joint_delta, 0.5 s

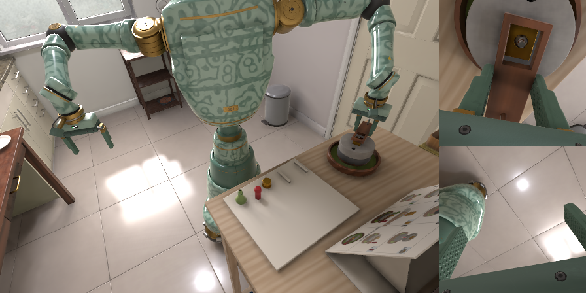R joints 70 107 -82 121 114 -88 42, 260 -503 254, 0 0 -100, -1 -100 0, 110. L joints 33 92 -67 111 95 -65 -8, 285 487 128, 0 0 -100, -76 -65 0, 42. Torso joints 433. Base. Camera 928 -99 738, -75 3 -66, 14 98 -11

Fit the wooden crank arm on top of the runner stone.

L496493497496486511501490 B500500500
